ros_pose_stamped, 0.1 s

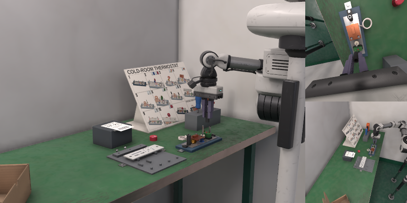R 592 -107 916, 0 1 -100, 100 5 0, 15. Base. Camera -295 1022 1284, 71 -67 -21, -68 -73 -1
pose: {position: {x: 0.5916, y: -0.1070, z: 0.9159}, orientation: {x: -0.689, y: -0.725, z: -0.001, w: 0.003}}
gripper: {position: 0.0148}
base: {forward: 0.0000, left: 0.0000, turn_left: 0.000}

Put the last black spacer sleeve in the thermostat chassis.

pose: {position: {x: 0.5981, y: -0.1324, z: 0.9069}, orientation: {x: -0.689, y: -0.725, z: -0.001, w: 0.003}}
gripper: {position: 0.0090}
